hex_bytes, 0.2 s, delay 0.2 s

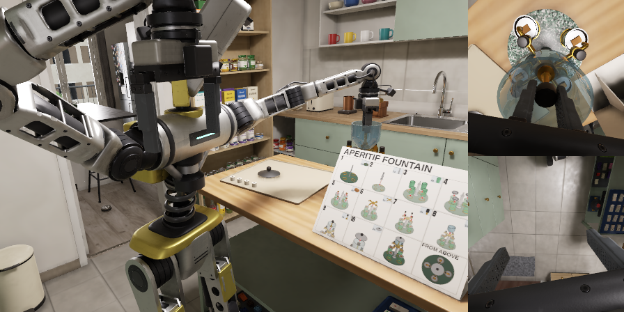R -72 93 432, 0 100 0, 58 0 81, 110. L 488 269 1172, 0 100 0, -14 0 -99, 27. Base. Camera 555, -1 29 96, 100 5 0

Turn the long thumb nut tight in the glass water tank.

8008008008008008000008008008007FA802D9BD89800800800
